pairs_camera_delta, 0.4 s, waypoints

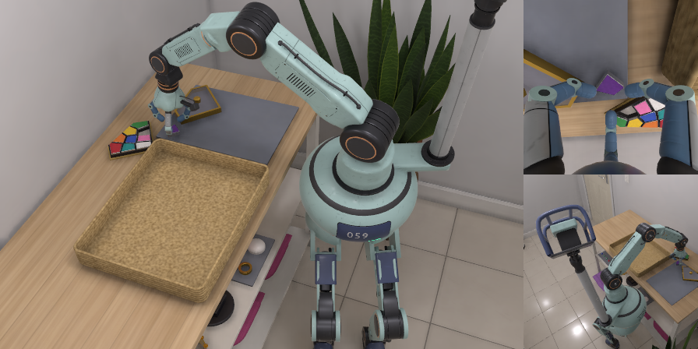R -279 -153 1865, -7 66 74, -85 35 -39, 44, tips 0 -31 132, 26 15 133, -26 15 132. Base. Camera 1241, -4 -71 -71

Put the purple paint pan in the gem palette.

position x=+2 y=+17 z=+18 rotation rx=-3.4 ry=+4.7 rz=-4.4 grip=-5 thumb thumb_x=+0 thumb_y=+2 thumb_z=+0 index index_x=-3 index_y=-1 index_z=-2 middle middle_x=+2 middle_y=-2 middle_z=+0 | base forward=+0 left=+0 turn_left=+0.0
